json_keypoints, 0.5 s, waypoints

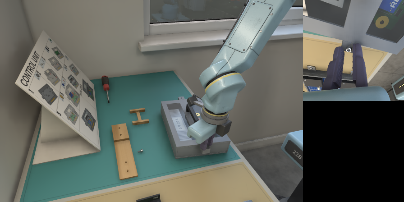R 474 -102 68, 0 0 -100, -90 -43 0, 16. Base. Camera 738 264 495, -21 -80 -57, -97 25 1
{"arm": {"points": [474.0, -101.8, 187.8, 490.0, -94.2, 67.8, 457.8, -109.5, 67.8]}, "base": [0.0, 0.0, 0.000]}

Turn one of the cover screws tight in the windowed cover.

{"arm": {"points": [478.2, -102.8, 188.1, 485.7, -96.1, 68.1, 469.5, -107.8, 68.1]}, "base": [0.0, 0.5, 0.000]}
